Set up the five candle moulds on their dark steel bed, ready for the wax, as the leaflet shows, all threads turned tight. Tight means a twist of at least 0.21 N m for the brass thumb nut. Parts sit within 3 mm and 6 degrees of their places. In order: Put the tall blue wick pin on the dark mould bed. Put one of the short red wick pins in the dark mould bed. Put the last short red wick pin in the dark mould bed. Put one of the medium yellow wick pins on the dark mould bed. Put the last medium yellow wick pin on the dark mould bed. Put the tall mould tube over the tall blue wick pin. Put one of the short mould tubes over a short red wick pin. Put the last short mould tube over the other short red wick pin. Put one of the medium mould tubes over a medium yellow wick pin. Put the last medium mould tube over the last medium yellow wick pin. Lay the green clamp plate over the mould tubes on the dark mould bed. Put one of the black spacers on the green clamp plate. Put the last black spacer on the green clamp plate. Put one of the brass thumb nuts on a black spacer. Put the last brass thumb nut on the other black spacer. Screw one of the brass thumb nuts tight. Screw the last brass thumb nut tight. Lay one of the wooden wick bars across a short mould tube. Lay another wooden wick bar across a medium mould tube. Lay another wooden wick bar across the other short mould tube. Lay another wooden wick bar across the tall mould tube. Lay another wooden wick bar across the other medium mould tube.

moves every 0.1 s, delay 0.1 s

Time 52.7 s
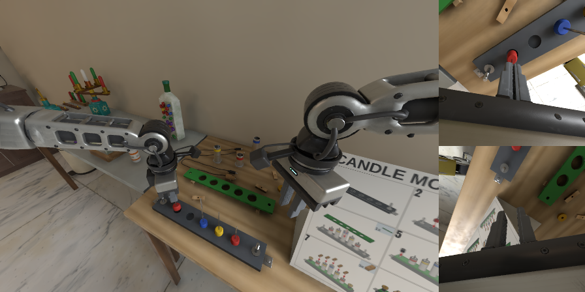C535 R536574297500600500471500596018e597500263 L466600321500600500529500404001e398528303

L500507500
hold
hold
L500500500500500500516
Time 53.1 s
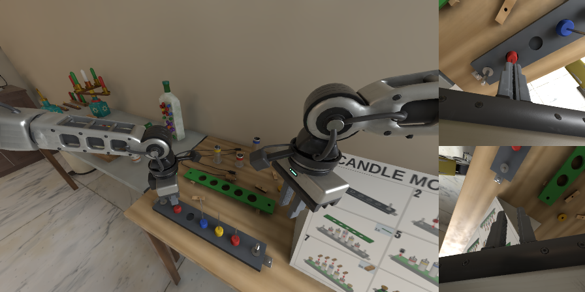C535 R536575297500600500471500596018e597501263 L466603321500600500529500404001e398528304

hold
hold
hold
L500499500
L500493500
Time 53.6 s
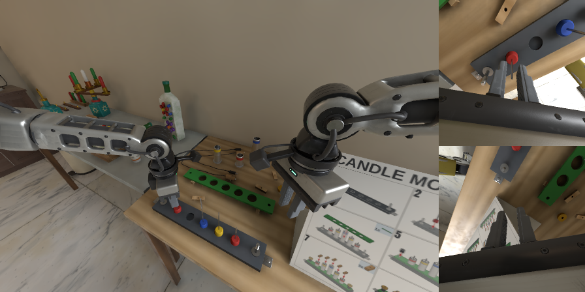C535 R536575297500600500471500596018e597501263 L466603321500600500529500404017e398528304

L500483500
L499470501500501500500
L496460506500505500504
L487464521500515501500
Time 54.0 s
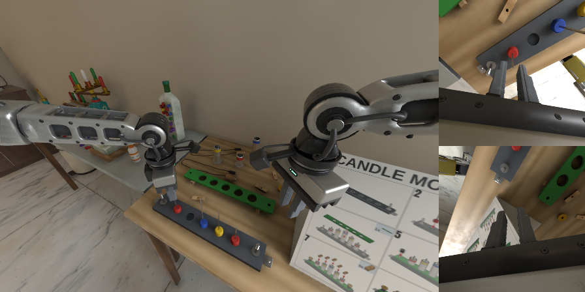C535 R536575297500600500471500596018e597501263 L466593322500600500528500404018e397526303

L477474537500526501504
L472483546500533500500
L470489550500536500505
L469492550500536501500e505497504
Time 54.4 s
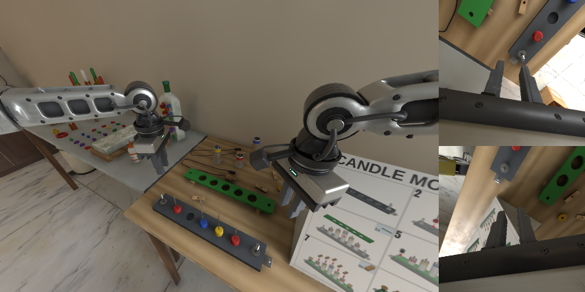C535 R536575297500600500471500596018e597501263 L456582339501600500488500401030e395524300

L470491550500537501504e508496507
L469491551501537501500e511498510
L470492550501536500504e515497513
L472493547501534500500
